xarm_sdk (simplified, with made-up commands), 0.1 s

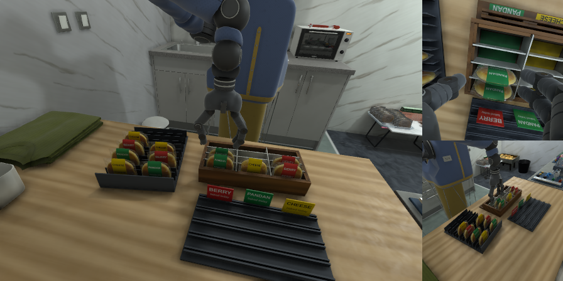R 645 37 134, 2 1 -100, -30 95 1, 85, tips 0 -54 176, 15 53 178, -15 54 178. Base. Camera 1167 160 503, -79 -23 -57, -31 95 5
arm.set_servo_cartesian([644.8, 36.7, 133.6, 179.6, 1.3, -162.7])
arm.set_gripper_position(476)
arm.move_thumb(0.0, -54.4, 176.5)
arm.move_index(15.2, 53.1, 178.0)
arm.move_middle(-15.2, 53.7, 178.3)
base.move(0.0, 0.0, 0.0)

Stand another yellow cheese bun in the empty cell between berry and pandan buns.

arm.set_servo_cartesian([652.3, 0.1, 145.7, 179.9, 0.8, -161.4])
arm.set_gripper_position(478)
arm.move_thumb(0.0, -55.1, 176.5)
arm.move_index(15.2, 52.7, 178.2)
arm.move_middle(-15.2, 54.8, 178.3)
